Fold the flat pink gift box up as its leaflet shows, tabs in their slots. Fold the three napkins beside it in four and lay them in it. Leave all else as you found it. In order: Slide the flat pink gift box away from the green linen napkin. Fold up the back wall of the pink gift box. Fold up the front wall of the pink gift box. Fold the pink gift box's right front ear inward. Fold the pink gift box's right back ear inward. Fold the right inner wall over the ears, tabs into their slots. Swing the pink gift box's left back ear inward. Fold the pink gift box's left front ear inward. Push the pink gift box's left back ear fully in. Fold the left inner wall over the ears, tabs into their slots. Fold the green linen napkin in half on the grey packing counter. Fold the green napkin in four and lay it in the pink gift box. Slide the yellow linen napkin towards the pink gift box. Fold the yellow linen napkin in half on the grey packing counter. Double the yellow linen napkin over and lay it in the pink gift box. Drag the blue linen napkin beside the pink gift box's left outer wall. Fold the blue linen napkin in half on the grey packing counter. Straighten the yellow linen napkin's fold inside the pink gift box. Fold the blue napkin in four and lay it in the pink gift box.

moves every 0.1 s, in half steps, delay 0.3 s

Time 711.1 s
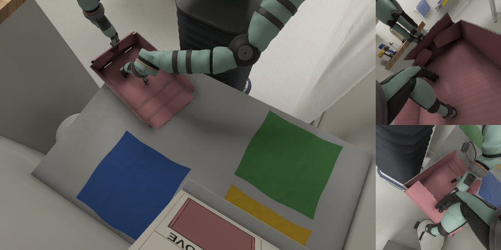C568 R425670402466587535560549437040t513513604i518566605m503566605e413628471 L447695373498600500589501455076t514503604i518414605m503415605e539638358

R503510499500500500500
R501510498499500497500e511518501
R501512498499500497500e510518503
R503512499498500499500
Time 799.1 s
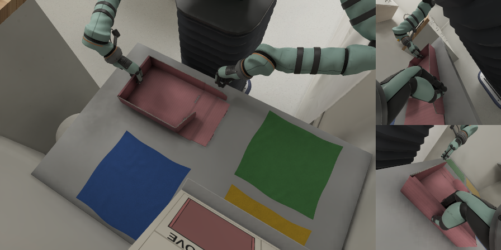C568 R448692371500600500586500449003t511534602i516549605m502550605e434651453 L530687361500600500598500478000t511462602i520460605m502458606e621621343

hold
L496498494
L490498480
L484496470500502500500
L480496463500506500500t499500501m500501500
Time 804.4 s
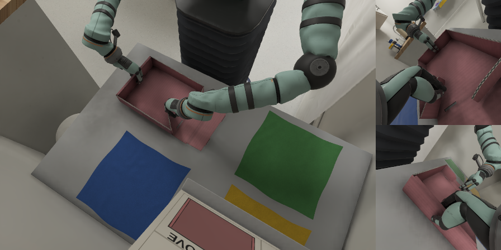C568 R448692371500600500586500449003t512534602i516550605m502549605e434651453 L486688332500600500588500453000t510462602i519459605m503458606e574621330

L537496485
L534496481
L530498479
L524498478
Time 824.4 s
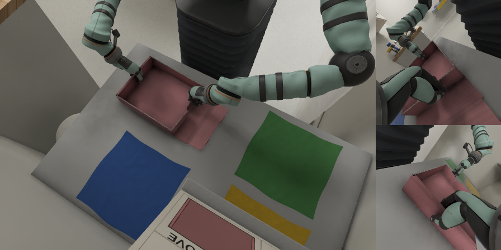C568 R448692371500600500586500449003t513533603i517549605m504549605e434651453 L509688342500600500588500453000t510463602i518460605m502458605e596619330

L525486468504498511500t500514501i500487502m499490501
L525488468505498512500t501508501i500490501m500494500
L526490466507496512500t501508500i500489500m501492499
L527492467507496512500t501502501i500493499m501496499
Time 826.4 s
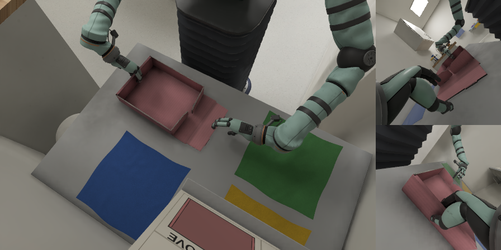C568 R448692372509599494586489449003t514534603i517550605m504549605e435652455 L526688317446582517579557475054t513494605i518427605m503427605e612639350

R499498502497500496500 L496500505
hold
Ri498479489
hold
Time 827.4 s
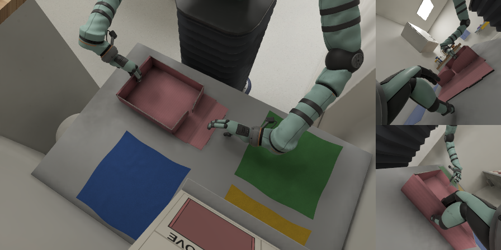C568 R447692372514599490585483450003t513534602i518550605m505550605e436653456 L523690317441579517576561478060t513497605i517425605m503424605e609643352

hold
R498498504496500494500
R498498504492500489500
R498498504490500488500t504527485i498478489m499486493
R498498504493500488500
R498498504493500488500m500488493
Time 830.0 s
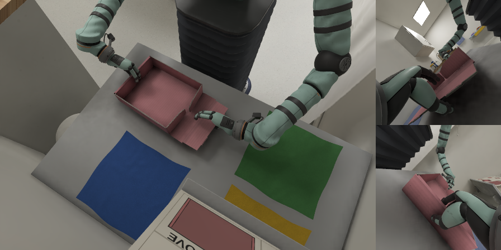C568 R447692372528594481581467452002t514535602i519550605m500549605e437654457 L512689325443579523573561470060t513497605i517425605m503424605e603646353

hold
hold
Rt501514494i498488495m500494497
Rt500501500i499500500m499500500 L501496503500502500500
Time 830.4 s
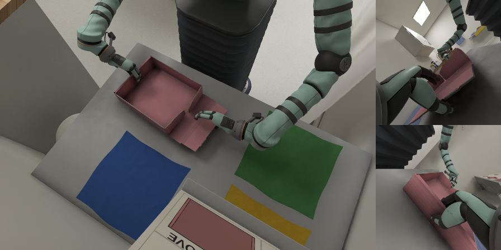C568 R447692372524596484582471451003t515535602i519550605m503549605e437654457 L512689325443579523573561470060t513497605i517425605m503424605e603646353

Rt500499500i500501500m500501500
Rt500498500i501501500m500501500
Rt500498500i501501500m500502500
Rt500498500i500502500m500503500 Lt500499499
Rt499489501i500508500m500509500
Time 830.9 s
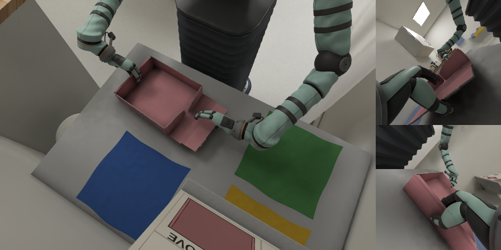C568 R447692372524596484582471452007t515532603i519553606m503551605e437654457 L513689325443579524573561470060t513497605i517425605m503424605e603645352

Rt498485501i499509499 L501498503
Rt498489501i499505499
Rm501502500 Lt500500501
hold
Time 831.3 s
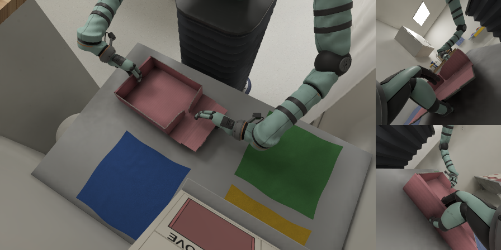C568 R447692372524596484582471452023t514524604i519559606m503558605e437654457 L513689325443579524573561470059t513497604i517425605m503424605e603646352

hold
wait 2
R498484504m500501500
R497470505t500499500i500501500
R497464505
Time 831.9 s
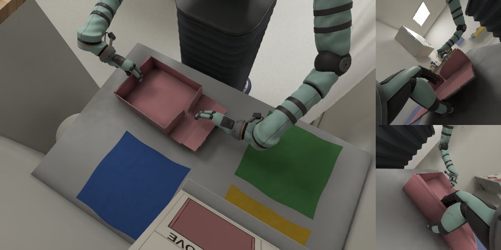C568 R447692372524596484582471452030t513518604i518561605m504560605e437654457 L513689325443579524573561470059t513497605i517425605m503424605e603646352

R498462504t500496500i500503500m500503500
R503458499505508504500i500503500m500504500
R508456497509514509500e489492504
R513462495512518512500t500495500i500505500m500505500
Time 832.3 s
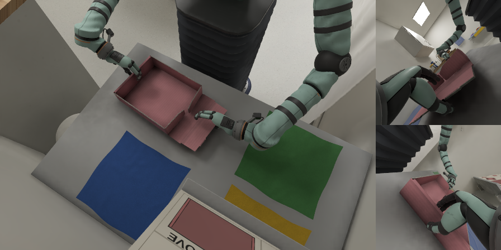C568 R447687373524596484582471451031t513517604i518561605m504561605e434652459 L513689325443579524573561470059t513497605i517425605m503424605e603646352

R519470489512518512500t500497500i500503500m500502500
R528484480510514512500t500493500i500507500m500507500
R538494472508512511500t500498500i500502500m500502500
R546500465509510509500t500493500i500507500m500507500
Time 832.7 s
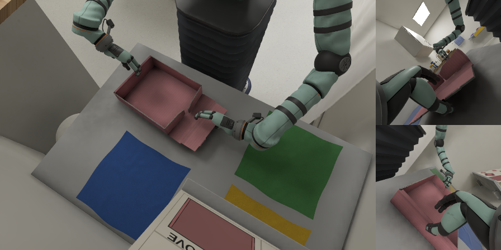C568 R448678371515598488578481441041t512513604i518566605m504566605e431650459 L513689325443579524573561470059t513497605i517425605m503424605e603646352

R550502462509510509500t500498500i500502500m500501500
R544506464506508510500t500493500i500506500m500506500e523510453
R537512469505508507500t500498500i500501500m500501500
R529524477505506504500t500493500i499506500m500507500
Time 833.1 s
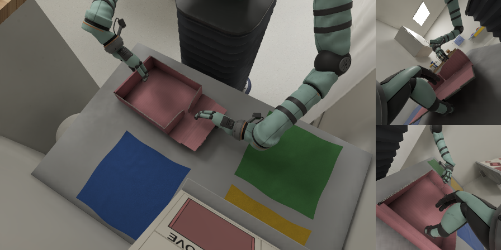C568 R457678365506600495574492433052t512507604i518572605m504572605e433650450 L513689325443579524573561470059t513497605i517425605m503424605e603646352

R522532482503504504500t500499500i499502500m500502500
R514536489501504503500t500494500i500507500m500507500
R508534497t500493500i500507500m500507500
R504530502
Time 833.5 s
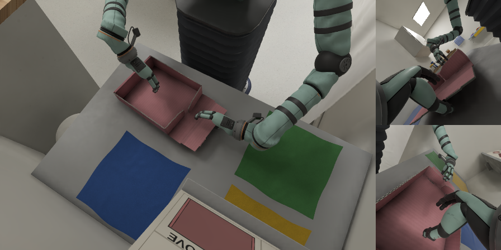C568 R464683358501600499570499429062t512502604i518576605m504577606e439653444 L513689325443579524573561470059t513497605i517425605m503424605e603646352

R502526501500500500500i500503500
R500520500
R499512502
R499508502
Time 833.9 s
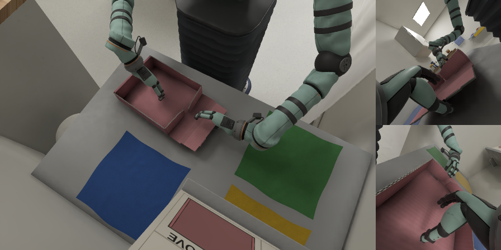C568 R466691357500600500569500428076t512495604i518584605m503584606e442655444 L513689325443579524573561470059t513497605i517425605m503424605e603646352

R501508503
R501508503
R499510502 Lt500500499
R499510502
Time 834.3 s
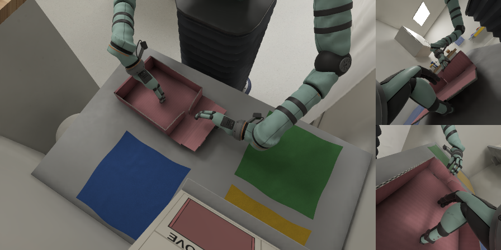C568 R466694357500600500569500428077t512495604i518584605m504584605e443655444 L513689325443579524573561470060t513497605i517425605m503424605e603646352

R501510503
hold
Rt501500500m500501500
hold
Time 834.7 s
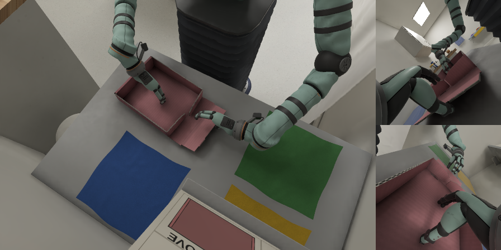C568 R466695356501600499569499428077t512495604i518584605m504584605e443655444 L513689325443579524573561470060t513498604i517425605m503424605e603646352

Rm500501501
Lt501499501
L498490504498504499500
Rm500502502 L496486505498508499500
L493482505499510497500
Rt502500501 L493480505499510497500t500497500
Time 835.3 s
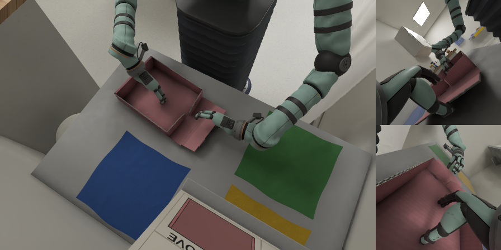C568 R466696356501600499569499428077t512494604i518584605m503584604e443655444 L513689325443579524573561469061t513498604i517425605m503424605e602645352

L492480507497508496500
Rm500503501 L489478508498504495500t500496500
L488476507496504494500
L487476509495504493500t499496501
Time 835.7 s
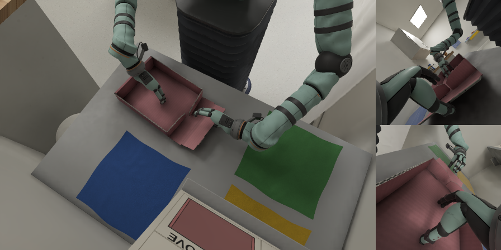C568 R466695356501600498569498428077t513494604i518584605m503584605e443655444 L512685326447580527571560463061t513499604i517425605m503424605e602643349

L484476510495506491500
L482476509495506488500
Rm500504501 L480476510493506488500
L479478512493506488500t498496500
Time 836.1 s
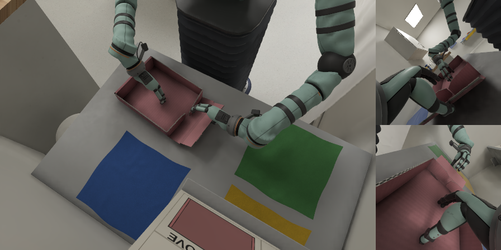C568 R466695356501600498569498428077t513494605i518584605m503584605e443655444 L509681328452584526573555459061t514498605i517425605m503424605e602640346

L479480512492506485500
L479480512490508484500
Rt501500500m500504500 L478482514490508484500
L477484515490506484500t498497499
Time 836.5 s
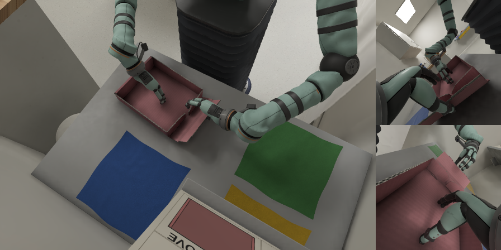C568 R466695356501600498569498428077t513494605i518584605m503584605e443655444 L505677330462589523576545453060t514497605i517425605m503424605e599636341

L477486515489506486500
L480488514489506486500
Rm500504501 L480490514489506486500
L480492514489504486500t499498500e472474480
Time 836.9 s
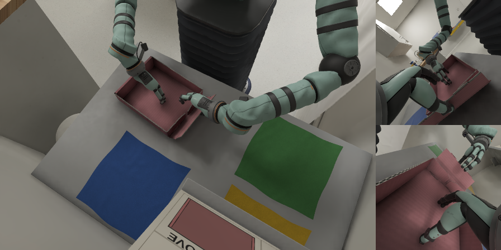C568 R466696357501600498569498428077t513495605i518584605m504584605e443655444 L501674332474595518578531446059t513496604i517425605m503424605e595631336

L480492514491504487500
L483494512492504489500
Rm499505500 L484496510492504489500
L487496509494502490500t499498501
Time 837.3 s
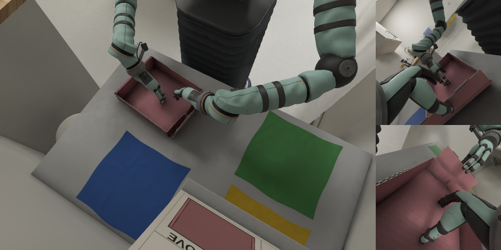C568 R466695357501600498569498428077t513495605i518584605m504584605e443655444 L497673335485598510579518441059t512496604i517425605m503424605e589626332

Rt501499500 L493496505495502496500
hold
L500498500500500500500
Lt500498500
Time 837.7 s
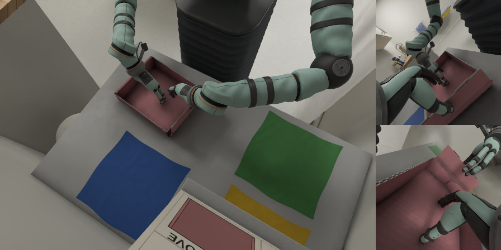C568 R466696357501600498569498428077t513495605i518584605m503584605e443655444 L494672337493600506579509439060t512497604i517425605m503424605e585623331

hold
Rt501499499 L500498500498500499500
L504500497497500496500
Rm500505501 L510500494495500493500
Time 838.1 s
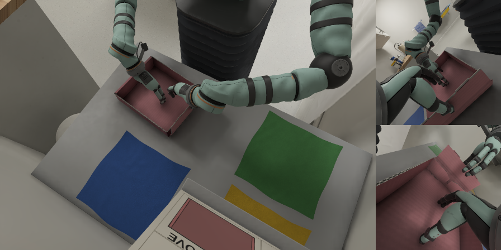C568 R466696357501600499569498428077t513495605i518584605m503584605e443655444 L494672337493600505579509439060t512497605i517425605m503424605e584623331

L514500489494500490500
Rt501499500 L515500487492500489500
L515498487490502488500t500499500m500501500
L518494486489502486500t500500499m501500500
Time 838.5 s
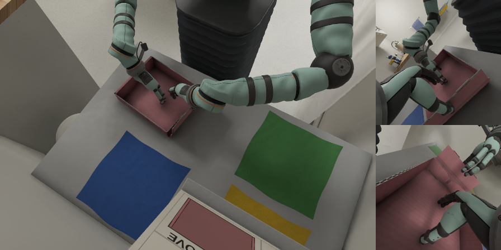C568 R466695357501600498569498428078t513494604i518584605m503584605e443655444 L496673336498600502579503439059t513497605i517425605m503424605e585622330

L519490485489500486500t500495500i500503500m500502500
L517484484489500486500t501487500i500508500m500504500
L517480484489500486500t501483500i500511500m500507500
L519480485487500485500t501485498i500511499m500508499
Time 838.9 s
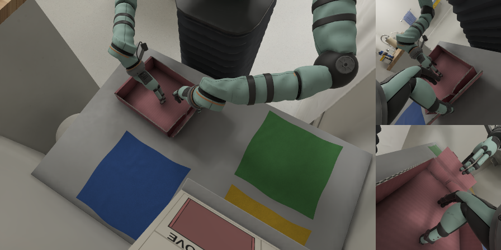C568 R466695357501600498569498428078t513494604i518584605m504584605e443655444 L500672332508600494578490438058t513496604i517426605m503425605e584617328

L518482486487500485500t499506500i500497500m500501500
L515482487488500483500t499509500i500495500m500499500
L514482489488500483500m500499500
L512484488487500485500t500502500i500501500m500502500
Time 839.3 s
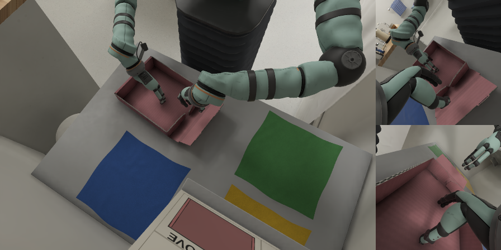C568 R466695357501600498569498428078t513494604i518584605m504584605e443655444 L504668328519597485576476440035t513481604i517436605m503432605e584611326

Rt500500501m499504500 L514490489489500486500
L514494489491500487500t500498500m500502500
L514498489490500488500t500496500i500502500
L514500489492500489500t501491500i500505500m500502500
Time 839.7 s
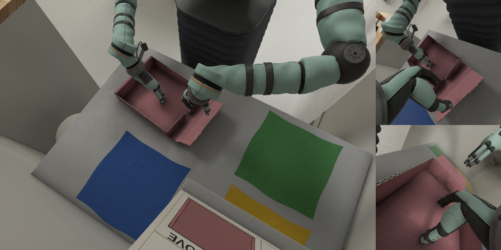C568 R466695357501600498569498428078t513494604i518584605m504585605e443655444 L507665325530592476573462443045t513490604i517432605m503432605e581606324

L514502489494500490500t500497500i500502500m500501500
L512504490493500492500t500501500m500501500
hold
hold
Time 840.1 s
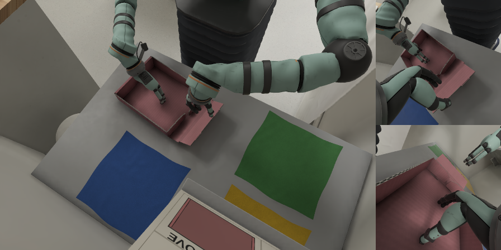C568 R466696357501600498569498428078t513494605i518584605m503585605e443655444 L511665323537588471569452446036t513484604i517436605m503434605e580603323

Rm500504500 L502498501
hold
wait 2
Rm500504501
L502500501
